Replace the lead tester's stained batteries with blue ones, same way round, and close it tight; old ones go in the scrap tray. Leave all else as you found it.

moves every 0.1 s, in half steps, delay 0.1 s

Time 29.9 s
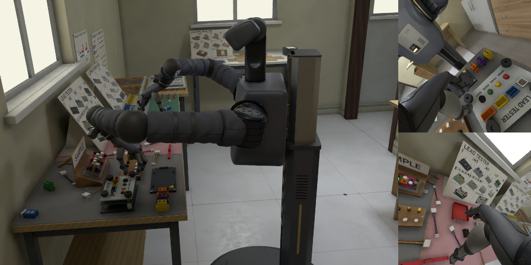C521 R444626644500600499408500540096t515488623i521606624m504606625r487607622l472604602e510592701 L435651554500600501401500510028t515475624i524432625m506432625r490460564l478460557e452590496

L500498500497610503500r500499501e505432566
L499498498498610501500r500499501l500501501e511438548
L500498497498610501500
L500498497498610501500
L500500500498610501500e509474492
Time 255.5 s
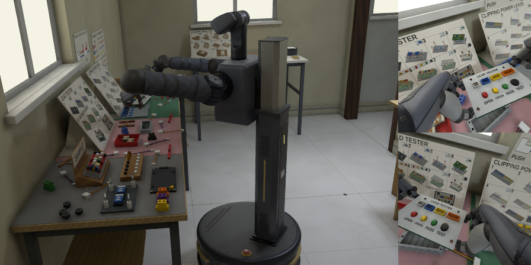C521 R421635743495591459401500512030t514516624i515578625m506543574r490540566l478539560e517608797 L415635699505591542599500488030t514484624i515423625m507457574r490460566l479461559e437581596

R527476483 L529476494e509484495
R514486486 L517488499
R505494491 Lt505500501
hold
Li502500500
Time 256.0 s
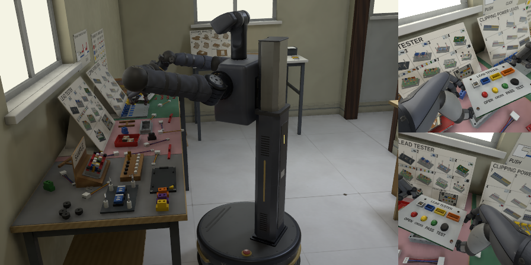C521 R427630741496591459401500512030t514516624i515578625m506543574r490540566l478539560e520606800 L421630697506591542599499487030t515484624i515422625m507457574r490460566l479461559e438579593

hold
hold
R501496492t505501501 Lt505500500 B500500499
Rt506501501 B500500497
B500500494
B500500491
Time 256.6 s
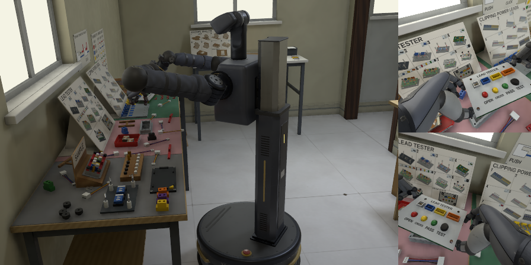C521 R427630741496591459401501512029t514516625i515578625m506543574r490540566l478539560e520606800 L421631698506591542599499487030t515484625i515422625m507457574r490460566l479461559e438579594

B500500489
Lt505501500 B500500487
Rt506501500 Li501500500 B500500486
B500500485
B500500484
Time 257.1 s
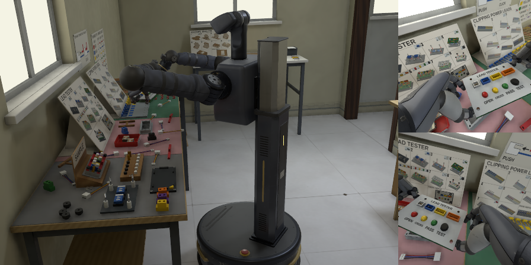C521 R430630746494591459401501516029t515516625i515578625m506543574r490540566l478539560e526606801 L423631703508591541599499483030t515484625i515422625m507457574r490460566l479461559e435579599

B500500483
B500500483
Li500500501 B500500484
B500500484
Lt506501500 B500500485
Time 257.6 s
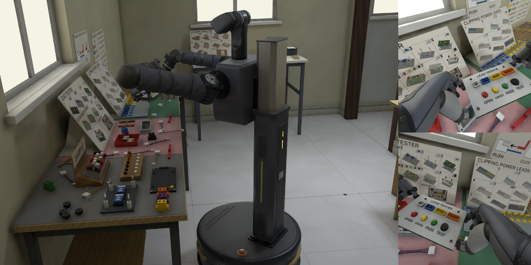C521 R435630754491591459402501522029t515516625i515578625m506543574r490540566l478539560e534606802 L425631711510591541597499477030t515484624i515422625m507457574r490460566l479461559e431579606

Rt507500499 B500500487
B500500488
Ri501499501 B500500490
Lt506500500i502500500 B500500492
Li502499499 B500500495
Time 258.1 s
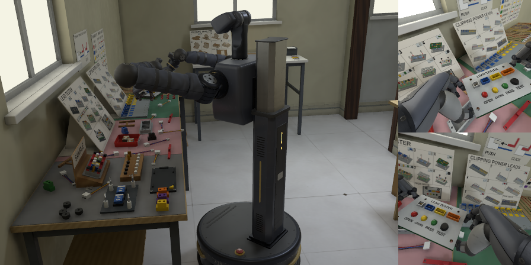C521 R439630759489591460404501527029t515516624i515578625m506543574r490540566l478539560e540606803 L427631717513591540596499472030t515484624i514422626m507457574r490460566l479461559e427579612

B500500497
Rt506501501
Ri501500500 Li501500500 B500500498
Ri501500499 B500500496
B500500493
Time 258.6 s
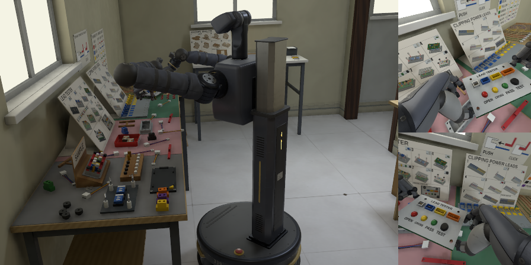C521 R440630761489591460404501528029t515516624i515577626m506543574r490540566l478539560e542606803 L427631719513591540596499471030t515484624i515422625m507457574r490460566l479461559e427579613

B500500490
B500500488
B500500486
Li501500501 B500500485
B500500484
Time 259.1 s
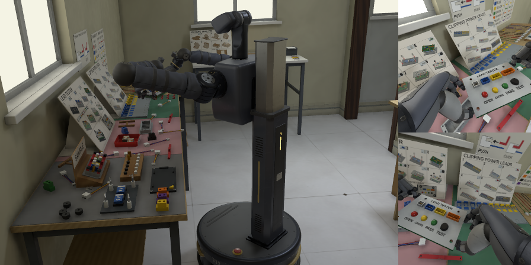C521 R443630765487591460405501532029t515516624i515578625m506543574r490540566l478539560e547606803 L429631724515591539594499467030t515484624i515422625m507457574r490460566l479461559e424579618

B500500484
Li501501500 B500500484
Lt506501501 B500500484
B500500484
B500500484
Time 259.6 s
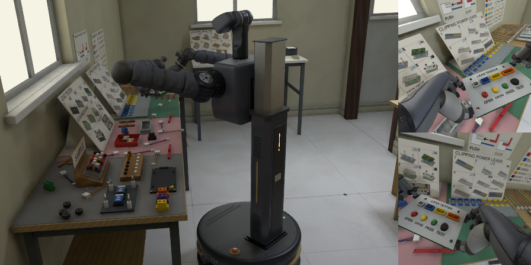C521 R449630771485591461407501537029t515516624i515578625m506543574r490540566l478539560e555606803 L433631731517591539592499461030t515484624i515423626m507457574r490460566l479461559e421579626

Ri501500501 B500500486
Rt506501500 Li501500500 B500500488
B500500490
B500500492
Lt506500500 B500500495
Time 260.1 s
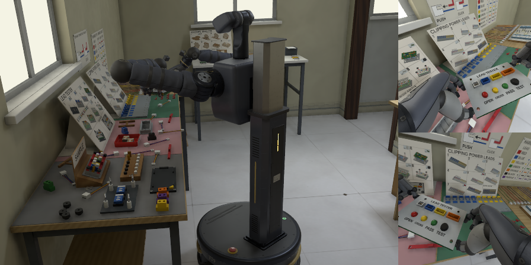C521 R454630776483591462409501542029t515516624i515578626m506543574r490540566l478539560e562606803 L435631736519591538590499457030t515484625i515423625m507457574r490460566l479461559e419579633

B500500497
Lt506500499
Ri501499499 B500500498
Li501500500 B500500496
B500500492
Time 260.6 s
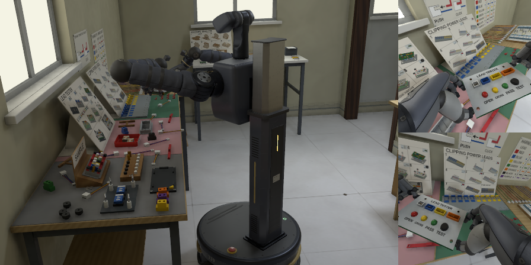C521 R456630778483591462410501543029t515516624i515578626m506543574r490540566l478539560e563606803 L436631738519591537589499455030t515484624i515422625m507457574r490460566l479461559e419579634

B500500490
Lt506501501 B500500488
Li501499500 B500500487
B500500485
Ri500500501 B500500484
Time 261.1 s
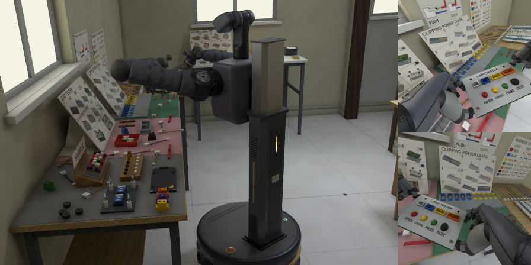C521 R460630781481591463412501547029t515516624i515577625m506543574r490540566l478539560e568606802 L439631743521591537588499452030t515484624i515423625m507457574r490460566l479461559e417579640

B500500483
B500500483
B500500484
B500500484
B500500485
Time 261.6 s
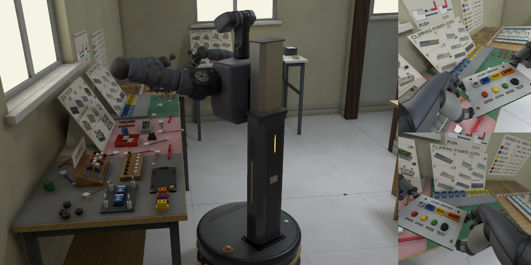C521 R466630786479591464414501552029t515516624i515578626m506543574r490540566l478539560e576606801 L443631749523591535585499447030t515484624i515422625m507457574r490460566l479461559e415579648

B500500486
Rt506500500 B500500488
B500500490
B500500493
Ri501499499 Lt506500500i501500501 B500500495
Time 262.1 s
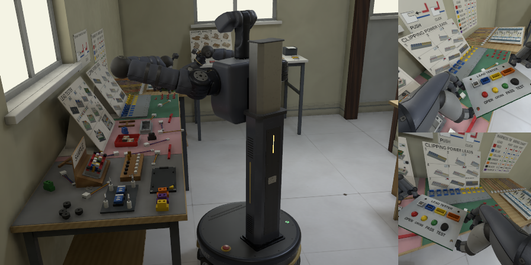C521 R472630791477591465417501556029t515516624i515578626m506543574r490540566l478539560e583606799 L447631755525591534582499443030t515484624i515422625m507457574r490460566l479461559e414579655

hold
B500500498
Ri501500500 B500500498
B500500496
B500500494
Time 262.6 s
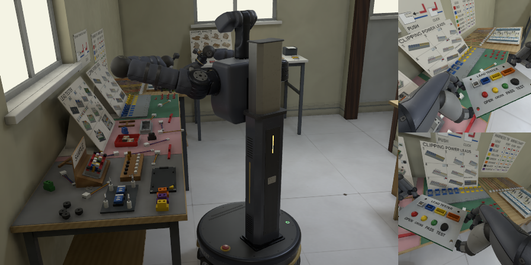C521 R474630792477591465418501557030t515515624i515577625m506543574r490540566l478539560e584606799 L449631756525591534581499441030t515484624i515422626m507457574r490460566l479461559e414579657

Rt506501501 Li501500499 B500500492
Lt506501500 B500500491
Ri502500501 B500500489
Li501500500 B500500487
Rt507501500 B500500486
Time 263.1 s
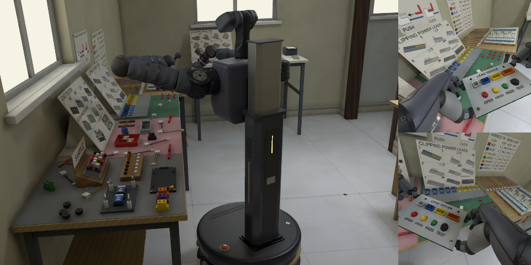C521 R478630794476591466420501560030t515516625i515577625m506543574r490540566l478539560e588606798 L451631759526591533579499439030t515484624i515422625m507457574r490460566l479461559e414579661

B500500485
Rt507501499i501500500 Lt506500501 B500500484
B500500483
Li501500501 B500500483
B500500483
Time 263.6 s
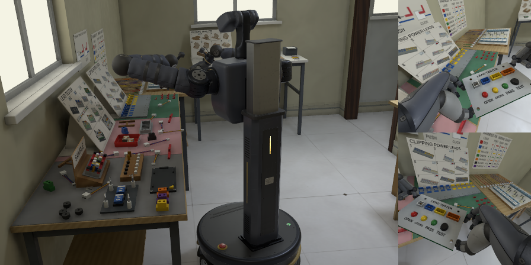C521 R484630798474591468423501564029t515516624i515578626m506543574r490540566l478539560e595606795 L456631764528591531576499435030t515484624i515422625m507457574r490460566l479461559e413579669

Rt506500500i500499500 B500500483
B500500483
B500500484
Lt506501500 B500500485
B500500486
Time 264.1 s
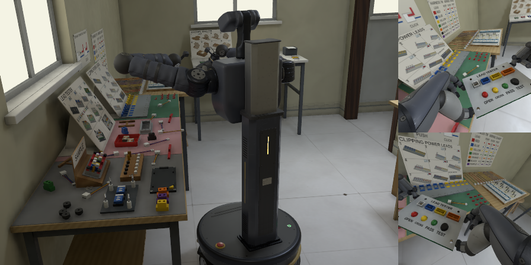C521 R493630802472591470428501569029t515516624i515578625m506543574r490540566l478539560e603606792 L463631771530591529571499430030t515484625i515422626m507457574r490460566l479461559e413579678

Li501500500 B500500487
Rt507501501 B500500488
Lt506500500 B500500490
Ri501500500 B500500492
Lt506500499 B500500494
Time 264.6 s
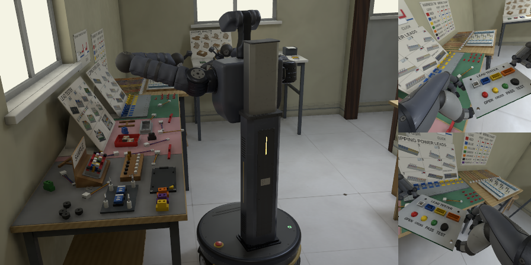C521 R499630805470591471431501573029t515516625i515577625m506543574r490540566l478539560e609606790 L467631775531591528568499426030t515484625i515423626m507457574r490460566l479461559e414579684

L504496502i501500499 B500500495
hold
hold
B500500499
Lt506501501 B500500496
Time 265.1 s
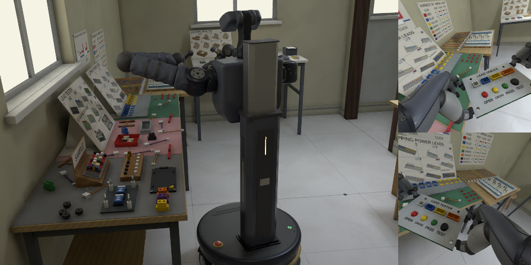C521 R501630806470591471432501574029t515516625i515578625m506543574r490540566l478539560e611606789 L469630776532591527566499425030t515484623i515422625m507457574r490460566l479461559e414579686

Li501500501 B500500494
Rt506501500 B500500492
Lt506500501 B500500490
Rt506501499 B500500488
B500500487
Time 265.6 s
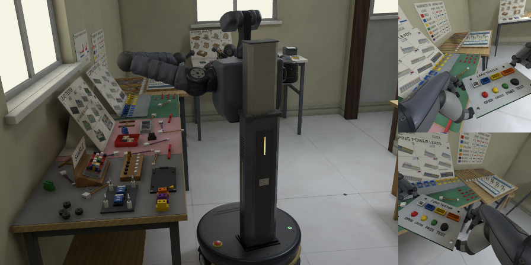C521 R505630807469591472434501575029t515516625i515578625m506543574r490540566l478539560e613606787 L471630778533591527565499424030t515484624i515422625m507457574r490460566l479461559e414579690

B500500486
Rt506500500 B500500485
B500500483
B500500483
B500500483
